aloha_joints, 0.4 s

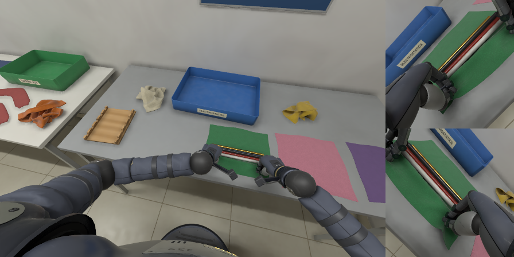R joints -1 46 -29 121 -163 58 -145, 430 -221 14, 5 1 -100, 98 22 5, 0, tips 14 46 124, 21 51 126, 4 49 125, -12 47 122, -28 49 109. L joints 34 21 -75 107 4 -75 62, 442 -25 13, 5 -2 -100, -95 30 -5, 0, tips 14 -48 120, 21 -53 124, 5 -53 124, -12 -50 122, -28 -52 110. Torso joints 794. Base. Head 10 52. Camera 122 13 648, 61 11 -79, 17 -98 0
[0.599, 0.360, -1.303, 1.866, 0.074, -1.303, 1.075, 0.00, 0.014, -0.048, 0.120, 0.021, -0.053, 0.124, 0.005, -0.053, 0.124, -0.012, -0.050, 0.122, -0.028, -0.052, 0.110, -0.024, 0.808, -0.510, 2.109, -2.848, 1.007, -2.533, 0.00, 0.014, 0.046, 0.124, 0.021, 0.051, 0.126, 0.004, 0.049, 0.125, -0.012, 0.047, 0.122, -0.028, 0.049, 0.109, 0.794, 0.000, 0.000, 0.000, 0.175, 0.909]

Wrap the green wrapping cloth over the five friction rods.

[0.603, 0.360, -1.301, 1.868, 0.084, -1.311, 1.069, 0.00, 0.018, -0.063, 0.113, 0.020, -0.039, 0.118, 0.004, -0.050, 0.122, -0.012, -0.050, 0.122, -0.028, -0.052, 0.110, -0.018, 0.811, -0.511, 2.111, -2.840, 1.014, -2.533, 0.00, 0.018, 0.073, 0.110, 0.019, 0.032, 0.118, 0.005, 0.041, 0.121, -0.012, 0.047, 0.122, -0.027, 0.049, 0.109, 0.794, 0.000, 0.000, 0.000, 0.177, 0.909]
